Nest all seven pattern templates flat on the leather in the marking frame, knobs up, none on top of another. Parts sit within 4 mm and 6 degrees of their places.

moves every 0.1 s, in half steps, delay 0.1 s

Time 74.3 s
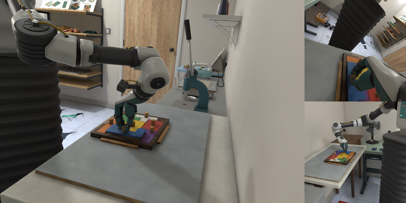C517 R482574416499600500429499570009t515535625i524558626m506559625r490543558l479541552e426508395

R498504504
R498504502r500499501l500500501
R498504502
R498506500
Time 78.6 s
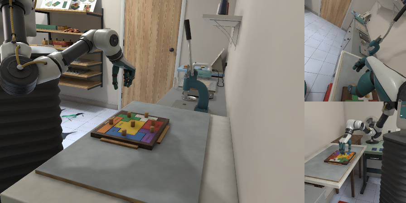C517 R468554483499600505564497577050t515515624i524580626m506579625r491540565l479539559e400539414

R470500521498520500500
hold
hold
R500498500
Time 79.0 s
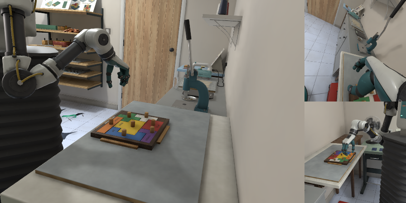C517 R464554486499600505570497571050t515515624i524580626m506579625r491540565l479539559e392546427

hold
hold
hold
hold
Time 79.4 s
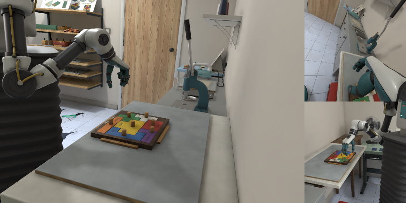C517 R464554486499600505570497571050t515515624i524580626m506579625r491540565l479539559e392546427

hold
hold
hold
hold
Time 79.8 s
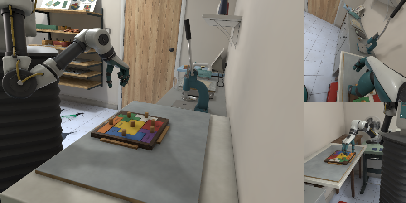C517 R464554486499600505570497571050t515515624i524580626m506579625r491540565l479539559e392546427

hold
hold
hold
hold
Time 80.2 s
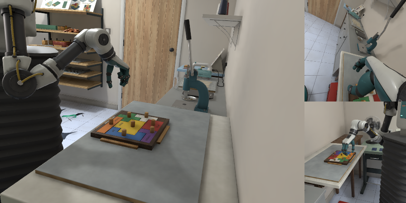C517 R464554486499600505570497571050t515515624i524580626m506579625r491540565l479539559e392546427

done
